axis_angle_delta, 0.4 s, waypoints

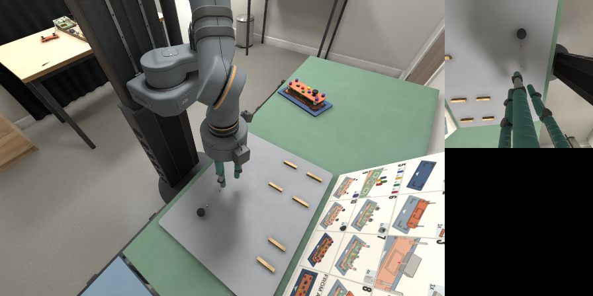R 415 -136 78, 0 1 -100, -74 -67 0, 40. Base. Camera 605 -362 572, -41 47 -78, 79 61 -5

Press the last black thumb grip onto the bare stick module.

position: -1.1 -11.1 -1.8; rotation: -0.97 -0.17 0.17 0.4
base: 0.0 0.0 0.0
